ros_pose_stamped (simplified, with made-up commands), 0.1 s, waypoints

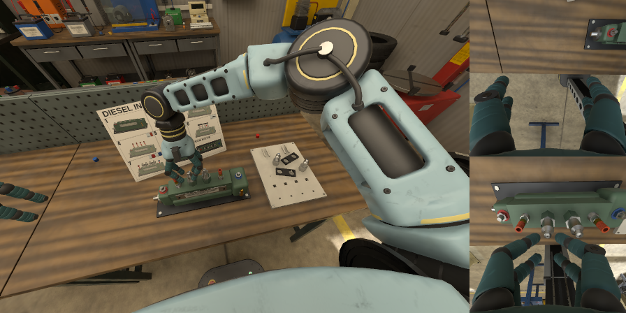R 409 70 186, -25 0 -97, -1 -100 0, 21, tips 18 -19 131, 19 19 131, -19 18 131, -19 -18 130. L 316 397 306, 0 0 -100, 0 -100 0, 112, tips 19 66 131, 19 -66 131, -19 -66 131, -19 66 131. Base. Head -13 52. Camera 128 -15 596, 60 -14 -78, -22 -98 0
right_pose: {position: {x: 0.4091, y: 0.0697, z: 0.1857}, orientation: {x: -0.992, y: 0.005, z: 0.125, w: 0.000}}
right_gripper: {position: 0.0208}
right_thumb: {thumb_x: 0.0184, thumb_y: -0.0185, thumb_z: 0.1306}
right_index: {index_x: 0.0186, index_y: 0.0185, index_z: 0.1306}
right_middle: {middle_x: -0.0186, middle_y: 0.0177, middle_z: 0.1306}
right_ring: {ring_x: -0.0186, ring_y: -0.0178, ring_z: 0.1305}
left_pose: {position: {x: 0.3163, y: 0.3973, z: 0.3058}, orientation: {x: -1.000, y: 0.000, z: 0.001, w: 0.001}}
left_gripper: {position: 0.1117}
left_thumb: {thumb_x: 0.0186, thumb_y: 0.0661, thumb_z: 0.1310}
left_index: {index_x: 0.0186, index_y: -0.0661, index_z: 0.1310}
left_middle: {middle_x: -0.0186, middle_y: -0.0661, middle_z: 0.1310}
left_ring: {ring_x: -0.0186, ring_y: 0.0661, ring_z: 0.1310}
base: {forward: 0.0000, left: 0.0000, turn_left: 0.000}
head: {pan: -0.221, tilt: 0.900}

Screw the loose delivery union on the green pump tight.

right_pose: {position: {x: 0.4143, y: 0.0579, z: 0.1870}, orientation: {x: -0.908, y: -0.399, z: 0.115, w: -0.051}}
right_gripper: {position: 0.0206}
right_thumb: {thumb_x: 0.0184, thumb_y: -0.0182, thumb_z: 0.1312}
right_index: {index_x: 0.0186, index_y: 0.0181, index_z: 0.1305}
right_middle: {middle_x: -0.0186, middle_y: 0.0184, middle_z: 0.1309}
right_ring: {ring_x: -0.0186, ring_y: -0.0182, ring_z: 0.1305}
left_pose: {position: {x: 0.3159, y: 0.3978, z: 0.3057}, orientation: {x: -1.000, y: 0.000, z: 0.001, w: 0.001}}
base: {forward: -0.0003, left: 0.0004, turn_left: 0.000}
head: {pan: -0.225, tilt: 0.899}
